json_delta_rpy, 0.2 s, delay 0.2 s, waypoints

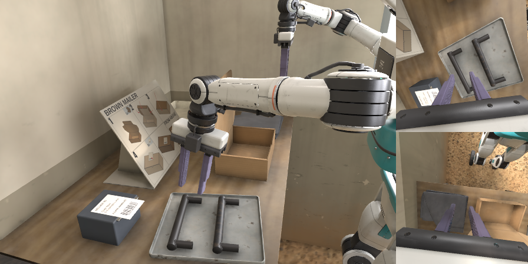R 430 -286 276, 0 0 -100, 0 100 0, 40. L 587 340 119, 19 1 -98, -98 8 -19, 44. Base. Camera 328 921 537, 34 -85 -39, -93 -36 -5

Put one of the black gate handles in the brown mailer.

{"right": {"position": {"x": -0.5, "y": -0.1, "z": 0.2}, "rotation": {"roll": 0.0, "pitch": 0.1, "yaw": 0.0}}, "left": {"position": {"x": 24.1, "y": 20.7, "z": -58.5}, "rotation": {"roll": -1.4, "pitch": -2.2, "yaw": 17.0}}, "base": {"forward": 0.2, "left": 0.0, "turn_left": 0.0}}
